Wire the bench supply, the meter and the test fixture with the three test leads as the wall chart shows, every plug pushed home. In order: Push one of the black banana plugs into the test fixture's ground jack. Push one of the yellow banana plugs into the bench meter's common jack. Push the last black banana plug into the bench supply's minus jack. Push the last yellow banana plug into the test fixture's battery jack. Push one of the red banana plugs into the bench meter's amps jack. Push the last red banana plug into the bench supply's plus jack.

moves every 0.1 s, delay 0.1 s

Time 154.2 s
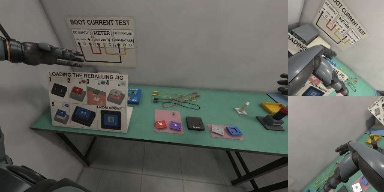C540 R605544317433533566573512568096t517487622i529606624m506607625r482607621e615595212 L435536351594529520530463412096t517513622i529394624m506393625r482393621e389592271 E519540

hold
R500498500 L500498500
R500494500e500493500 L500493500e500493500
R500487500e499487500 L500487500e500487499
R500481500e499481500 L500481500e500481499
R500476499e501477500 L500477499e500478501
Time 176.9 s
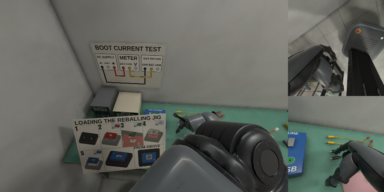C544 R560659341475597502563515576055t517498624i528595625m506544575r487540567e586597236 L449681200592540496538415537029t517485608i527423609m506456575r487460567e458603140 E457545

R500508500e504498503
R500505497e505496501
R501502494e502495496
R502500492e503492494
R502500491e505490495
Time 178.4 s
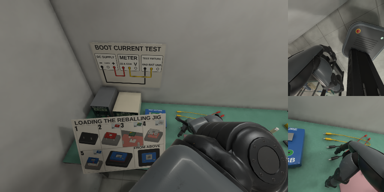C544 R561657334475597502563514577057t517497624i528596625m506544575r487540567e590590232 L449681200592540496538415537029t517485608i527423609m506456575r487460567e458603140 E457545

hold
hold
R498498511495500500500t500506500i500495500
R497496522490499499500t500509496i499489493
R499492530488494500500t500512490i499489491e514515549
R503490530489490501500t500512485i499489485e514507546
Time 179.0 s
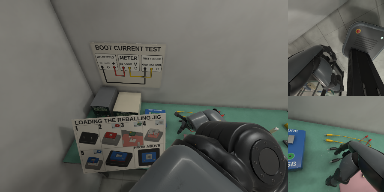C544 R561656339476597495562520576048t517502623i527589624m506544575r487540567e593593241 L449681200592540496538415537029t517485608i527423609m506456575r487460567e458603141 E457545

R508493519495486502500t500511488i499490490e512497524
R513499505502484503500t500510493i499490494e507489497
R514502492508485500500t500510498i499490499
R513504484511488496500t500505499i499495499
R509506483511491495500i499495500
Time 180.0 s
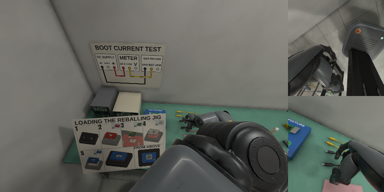C544 R569656340485599495534510594014t517524607i526566609m506544575r487540567e596586237 L449681200592540496538415537029t517485608i527423609m506456575r487460567e458603140 E457545

R499502500500499500500t500501500i500499500
R498509503502495500500t500501500i500498499e500503502
R498517506504492501500i500501500e500504504
R498520506504493501500
R498518504502495501500
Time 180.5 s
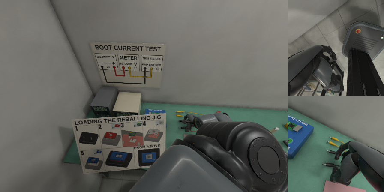C544 R568660342485599497527507596011t517527607i526564608m506544575r487540567e596586238 L449681200592540496538415537029t517485608i527423609m506456575r487460567e458603140 E457545

R499514502501497500500
R500511501
R500508500
R500506500
R500503500
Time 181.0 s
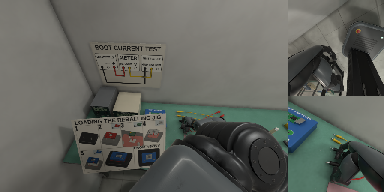C544 R568667343484599498522506597011t518527607i526566609m506544575r487540567e596588241 L449681200592540496538415537029t517485608i527423609m506456575r487460567e458603140 E457545

hold
hold
R500503499t500504500i500497501
R500504499i500496501
Rt500504500
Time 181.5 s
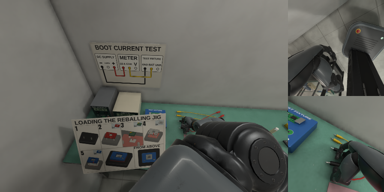C544 R568668343484599499522505597010t517528607i526565608m506544575r487540567e596588241 L449681200592540496538415537029t517485608i527423609m506456575r487460567e458603140 E457545

Ri500496501
R500503498t500502500i500496501
hold
Rt500502500i500496500
Rt500503500i500496500
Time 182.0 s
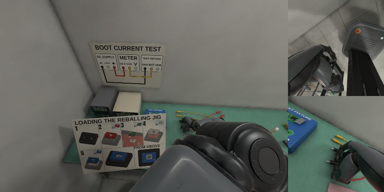C544 R568667343484599499522505597004t518532607i525560609m506544575r487540567e596588241 L449681200592540496538415537029t517485608i527423609m506456575r487460567e458603140 E457545

Ri500496500
Rt500499500i500501500
R501503499t500501499i500498499m500500499r500500499
R501500499t501504498i500496498m500500497r500500497
R501497499t501505498i500495498
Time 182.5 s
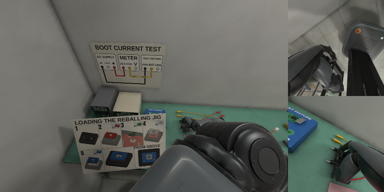C544 R568668343484599499522505597001t518533607i525558608m506544575r487540567e596588241 L449681200592540496538415537029t517485608i527423609m506456575r487460567e458603140 E457545

R500493500m500500497r500500497
R500490500t501506498i500495498m500500497r500500497
R500485500m500500497r500500497
R500482500m500500497r500500497e501494496
R500487500t501506498i500494498m500500497r500500497
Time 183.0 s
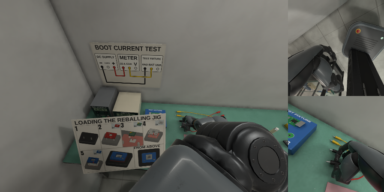C544 R568663343485599498523505597000t517535607i525557608m506544570r487540562e597586240 L449681200592540496538415537029t517485608i527423609m506456575r487460567e458603140 E457545

hold
Rm500500497r500501498
hold
R499500501500501501500
R497499503498504504500m500501498r500501499
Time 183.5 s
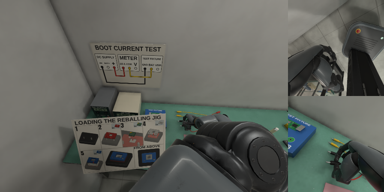C544 R568660343485599498523505597000t517535607i525556608m506544565r487541558e597585239 L449681200592540496538415537029t517485608i527423609m506456575r487460567e458603140 E457545

R494499505495507506500
R492498507493509509500
R491498507492511510500
R489497507491512511500
R488496507491512511500
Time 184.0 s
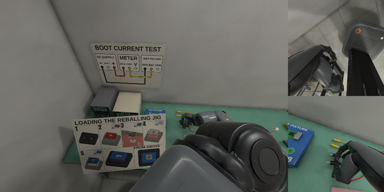C544 R564659345471595492534518592000t517535607i525556608m506545563r487542557e596590243 L449681200592540496538415537029t517485608i527423609m506456575r487460567e458603140 E457545

R489495506491512510500
R490495505491512510500
R490495505491512510500
R489495505491513510500e494513511
R489495504491513509500
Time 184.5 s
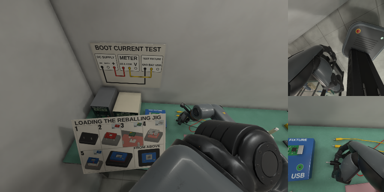C544 R557657348450585485548541577000t517535607i525556608m506545563r487542557e595596251 L449681200592540496538415537029t517485608i527423609m506456575r487460567e458603140 E457545

R489495503491513509500
R490495503491513509500
R489495503490514508500
R489494502490514508500
R489494502490513508500
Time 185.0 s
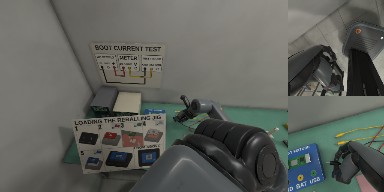C544 R550653350432572487556562554000t517535607i525556608m506545563r487542557e592601256 L449681200592540496538415537029t517485608i527423609m506456575r487460567e458603140 E457545

R489495502490513507500e492511508
R489495502491514507500e491511507
R488494502491514507500
R488494501490514506500
R488495501489514506500
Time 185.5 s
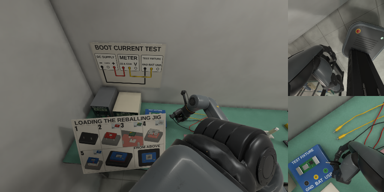C544 R544650351420560494557578526000t517535607i525556608m506545563r487542557e588606260 L449681200592540496538415537029t517485608i527423609m506456575r487460567e458603140 E457545

R488495501490514507500
R488495501490514506500
R488496501490514506500
R488496501489514506500e488510506
R487496501489513506500
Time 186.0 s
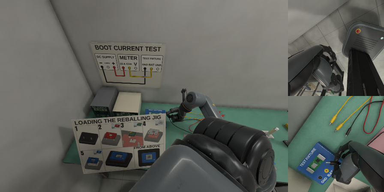C544 R537647352414550506550587495000t517535607i525556608m506545563r487542557e584610264 L449681200592540496538415537029t517485608i527423609m506456575r487460567e458603140 E457545

R487497501489513506500
R487498501489514506500
R487498501489514505500
R487498500490513505500e494504503
R487498500489513506500e499501503
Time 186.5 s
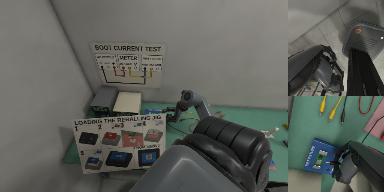C544 R530645353412543519535587465000t517535607i525556608m506545563r487542557e578615266 L449681200592540496539415537029t517485608i527423609m506456575r487460567e458603140 E457545

R488499501489514506500e496502503
R488499501489514506500
R487499501489513506500
R487500501488513505500
R488500500488513505500
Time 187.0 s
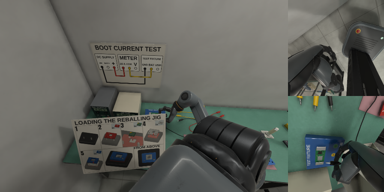C544 R523644354414539533513579441000t517535607i525556608m506545563r487542557e574617268 L449681200592540496538415537029t517485608i527423609m506456575r487460567e458603140 E457545

R488500500488513506500e496503501
R489500500488512506500e500501502
R490500501488512505500
R489500501487512505500
R489500501487512506500
